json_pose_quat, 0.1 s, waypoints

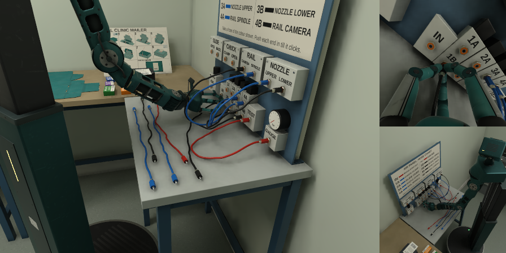R 529 -235 50, 77 -61 -17, -57 -78 25, 6, tips 0 -10 153, 10 6 153, -10 6 153. Base. Camera -360 -697 444, 73 50 -46, 57 -82 2
{"arm": {"position": [0.529, -0.235, 0.050], "rotation": [0.291, 0.748, -0.157, 0.575], "gripper": 0.006, "thumb": [0.000, -0.010, 0.153], "index": [0.010, 0.006, 0.153], "middle": [-0.010, 0.006, 0.153]}, "base": [0.000, 0.000, 0.000]}

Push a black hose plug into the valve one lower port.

{"arm": {"position": [0.544, -0.247, 0.050], "rotation": [0.289, 0.749, -0.156, 0.575], "gripper": 0.045, "thumb": [0.000, 0.024, 0.127], "index": [-0.030, -0.017, 0.113], "middle": [0.029, -0.017, 0.113]}}
